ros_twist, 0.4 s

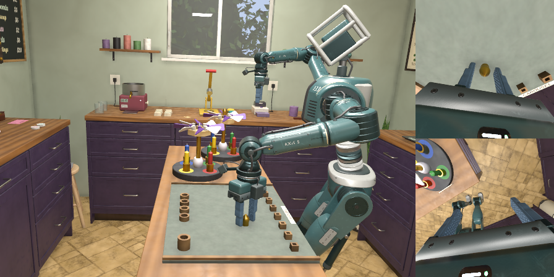R 383 -291 1139, 0 0 -100, 0 -100 0, 110. L 309 607 907, -1 1 -100, -57 -82 0, 42. Base. Camera 210 1521 1368, 23 -94 -24, -97 -24 4

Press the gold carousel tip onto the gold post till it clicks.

right_twist: {linear: {x: 0.000, y: 0.000, z: 0.000}, angular: {x: 0.00, y: 0.00, z: 0.00}}
right_gripper: {position: 0.110}
left_twist: {linear: {x: 0.000, y: 0.000, z: -0.001}, angular: {x: 0.00, y: 0.00, z: 0.00}}
left_gripper: {position: 0.000}
cmd_vel: {linear: {x: 0.000, y: 0.000}, angular: {z: 0.000}}
